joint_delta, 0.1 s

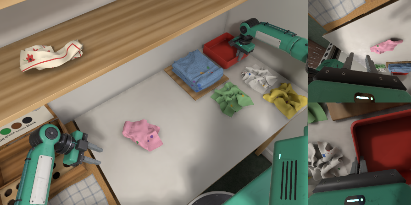R joints 106 53 -121 57 109 -80 87, 687 -579 50, 0 1 -100, 100 4 0, 5. L joints 109 64 -102 92 135 -96 -91, 527 341 181, -32 -50 -81, 84 -54 0, 38. Torso joints 474. Base. Camera 134 279 938, 52 -26 -81, -53 -84 -7

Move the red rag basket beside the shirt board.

R503504499510495507505495 B500500500
